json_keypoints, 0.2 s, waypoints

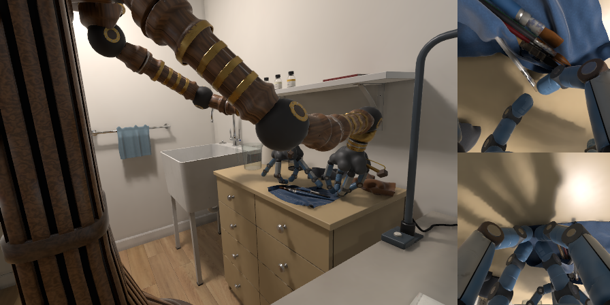R 747 -263 169, 0 34 -94, -71 67 24, 12, tips 0 -16 179, 15 0 179, 0 16 179, -16 0 179. L 689 -66 166, 1 -3 -100, -99 -16 0, 15, tips 0 19 162, 145 0 158, 0 -15 162, -145 0 158. Base. Camera 0 -781 494, 48 86 -18, 86 -50 -7
{"right": {"points": [746.3, -304.3, 282.0, 758.1, -274.0, 165.4, 735.7, -252.8, 173.0], "thumb": [0.0, -15.7, 178.6], "index": [15.3, 0.4, 179.1], "middle": [0.2, 15.6, 178.7], "ring": [-16.0, 0.1, 179.0]}, "left": {"points": [687.3, -62.1, 285.7, 671.4, -69.0, 165.7, 705.7, -63.5, 165.8], "thumb": [0.0, 19.2, 161.9], "index": [145.4, -0.1, 158.2], "middle": [0.1, -15.1, 161.6], "ring": [-145.3, -0.4, 158.0]}, "base": [0.0, 0.0, 0.000]}

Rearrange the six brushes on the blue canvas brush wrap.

{"right": {"points": [745.1, -303.7, 280.3, 759.5, -276.4, 162.8, 732.3, -250.5, 171.8], "thumb": [0.0, -22.7, 182.6], "index": [15.2, 0.4, 179.1], "middle": [0.3, 15.5, 178.7], "ring": [-16.1, 0.1, 178.7]}, "left": {"points": [687.4, -60.8, 285.7, 671.3, -66.8, 165.8, 704.4, -60.3, 165.8], "thumb": [0.0, 16.5, 162.5], "index": [146.4, -0.1, 157.2], "middle": [0.1, -16.9, 162.6], "ring": [-146.5, -0.3, 157.8]}, "base": [0.6, -0.1, 0.000]}
